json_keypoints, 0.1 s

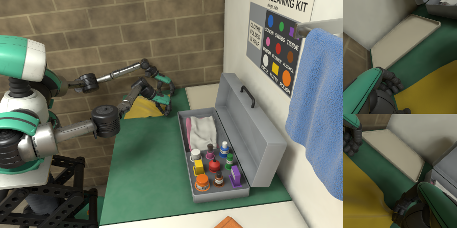R 622 176 22, 1 7 -100, 100 -5 1, 0, tips 17 37 124, 22 51 125, 8 48 125, -13 47 121, -27 49 109. L 679 366 18, -3 -1 -100, -97 24 2, 40, tips 15 -19 124, 21 -74 125, 4 -74 125, -13 -74 121, -27 -77 109. Base. Camera 432 -885 707, 17 82 -55, 96 -27 -10
{"right": {"points": [620.1, 168.1, 141.5, 611.8, 176.9, 21.7, 631.8, 175.8, 21.9], "thumb": [16.8, 36.7, 123.6], "index": [22.2, 50.8, 125.3], "middle": [7.8, 47.9, 125.4], "ring": [-12.6, 46.7, 121.4], "little": [-27.4, 48.7, 109.1]}, "left": {"points": [681.9, 367.4, 138.4, 649.4, 373.0, 19.2, 707.7, 358.6, 17.8], "thumb": [15.2, -19.1, 124.4], "index": [21.0, -74.0, 125.5], "middle": [4.3, -74.3, 125.0], "ring": [-12.9, -74.2, 121.3], "little": [-27.2, -76.6, 109.4]}, "base": [0.0, 0.0, 0.000]}

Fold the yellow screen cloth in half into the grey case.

{"right": {"thumb": [18.9, 67.4, 109.0], "index": [19.0, 32.9, 116.5], "middle": [5.3, 38.4, 120.0], "ring": [-12.6, 47.0, 121.4], "little": [-27.5, 48.3, 109.1]}, "left": {"points": [681.3, 368.1, 135.9, 648.8, 373.7, 16.7, 707.3, 359.3, 15.2], "thumb": [14.9, -18.7, 124.6], "index": [20.8, -74.7, 125.0], "ring": [-12.7, -74.1, 121.5], "little": [-27.0, -76.4, 109.4]}}
